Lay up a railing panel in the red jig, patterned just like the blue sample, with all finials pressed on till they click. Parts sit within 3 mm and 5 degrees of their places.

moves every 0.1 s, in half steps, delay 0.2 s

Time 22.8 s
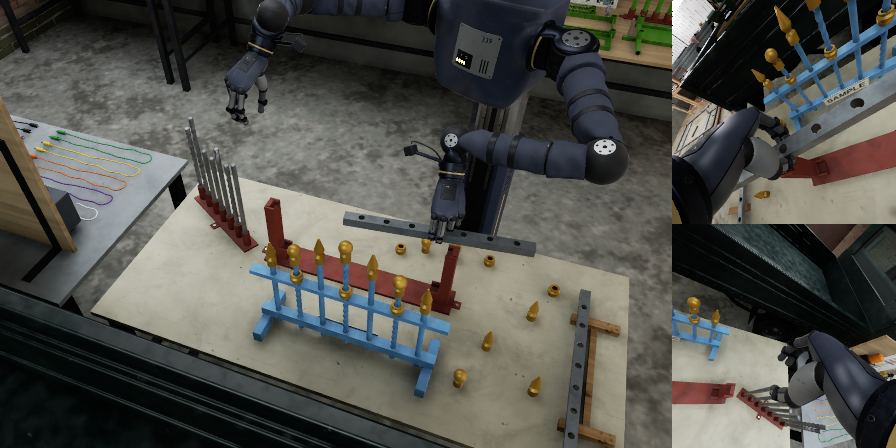C545 R444689534500600500432500427039t515520625i524574626m506574625r490540566l479539559e469662630 L551745491501600500522500597020t514471624i523436626m506435625r490457556l478458551e626683479

L401500543500510502500e405508529
L401502543500508502500e407506535
L403506543500508502500e409506541
L415514539500506500500
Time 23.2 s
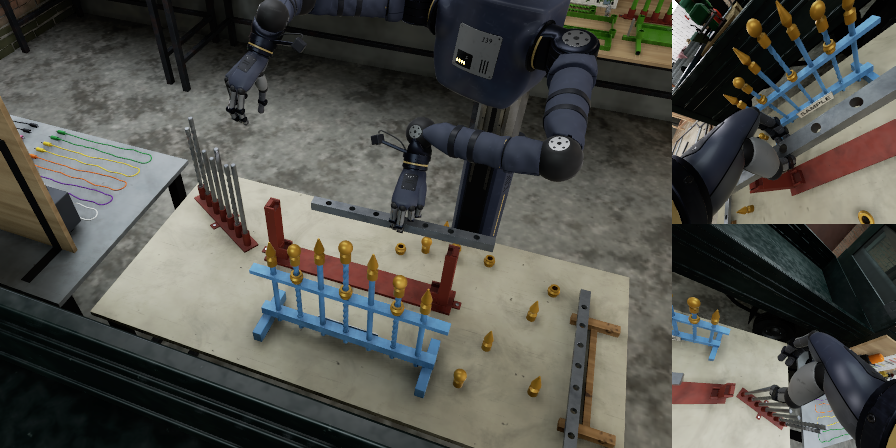C545 R444689534500600500432500427039t515520625i524574626m506574625r490540566l479539559e469662630 L529746501500600500532500595020t515471624i523436626m506435625r490457556l478458551e606684484

L431520530500504500500
L455524520
L474524511
L492516504
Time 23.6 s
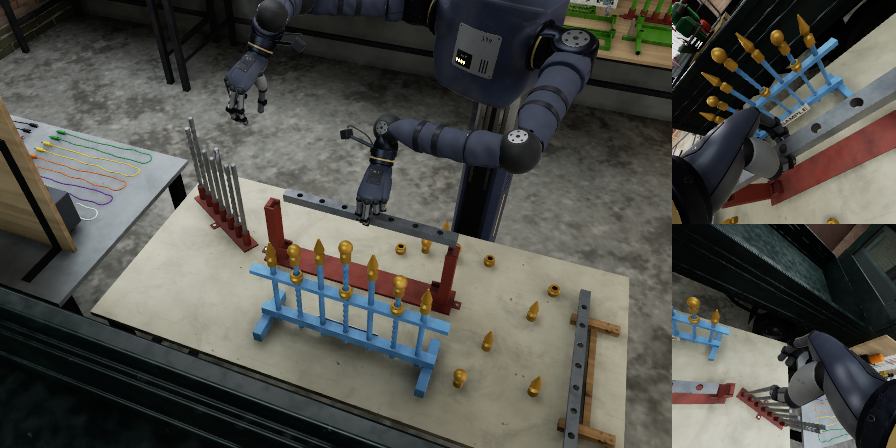C545 R444689534500600500432500427039t515520625i524574626m506574625r490540566l479539559e469662630 L511749509501600500536499593020t515471624i523436626m506435625r490457556l478458551e589687493

hold
L502496500500502502500
hold
hold
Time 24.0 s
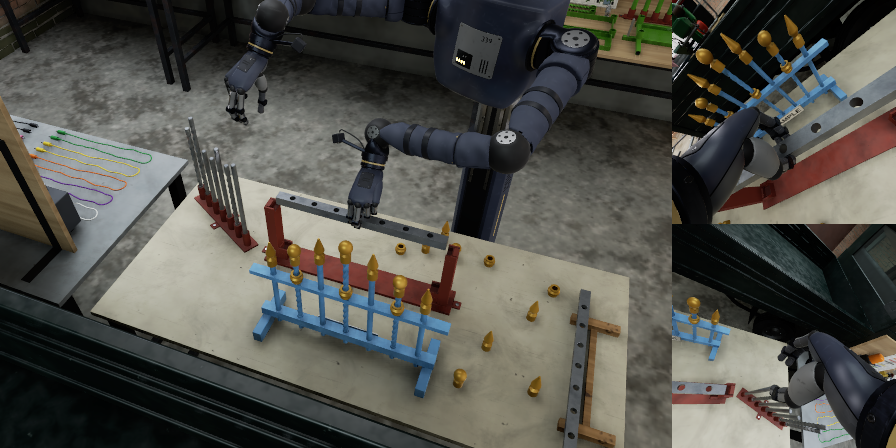C545 R444689534500600500432500427039t515520625i524574626m506574625r490540566l479539559e469662630 L507753511501600500536500593020t515471624i523436626m506435625r490457556l478458551e586689496

hold
hold
L502494500
hold
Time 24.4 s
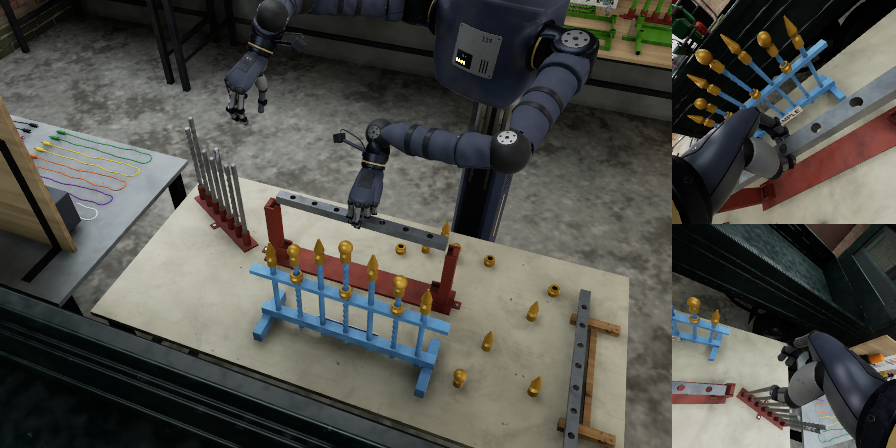C545 R444689534500600500432500427039t515520625i524574626m506574625r490540566l479539559e469662630 L507753511500600500537500593020t515471624i523436626m506435625r490457556l478458551e586689495

hold
L502496500
hold
hold
L500518500498498500500
